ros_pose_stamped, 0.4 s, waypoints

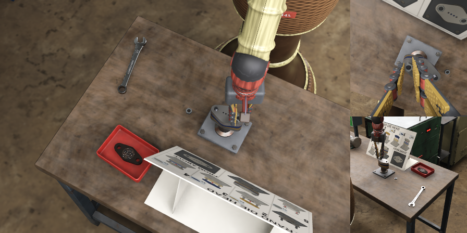R 562 -107 134, 0 1 -100, 12 -99 -1, 17. Camera 1139 -167 1356, -41 -8 -91, -15 99 -2
pose: {position: {x: 0.5619, y: -0.1066, z: 0.1339}, orientation: {x: -0.998, y: -0.061, z: 0.002, w: 0.003}}
gripper: {position: 0.0166}

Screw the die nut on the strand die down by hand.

pose: {position: {x: 0.5612, y: -0.1072, z: 0.1340}, orientation: {x: -0.866, y: -0.499, z: 0.003, w: 0.002}}
gripper: {position: 0.0316}
